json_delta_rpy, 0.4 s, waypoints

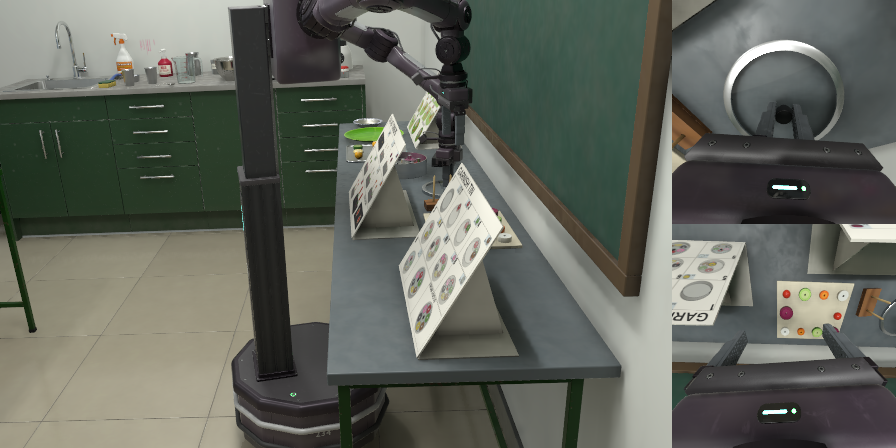R 358 -348 304, 2 -1 -100, 9 100 -1, 110. L 522 113 30, 0 -1 -100, 64 77 0, 23. Base. Camera -225 -1865 684, 17 92 -35, 98 -20 -4

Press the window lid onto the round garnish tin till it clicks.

{"right": {"position": {"x": -0.3, "y": 0.7, "z": 0.3}, "rotation": {"roll": -0.1, "pitch": 0.0, "yaw": 0.0}}, "left": {"position": {"x": 0.0, "y": 0.0, "z": 40.0}, "rotation": {"roll": 0.4, "pitch": 0.4, "yaw": 0.5}, "grip": 0.00}, "base": {"forward": 0.0, "left": -0.5, "turn_left": 0.0}}
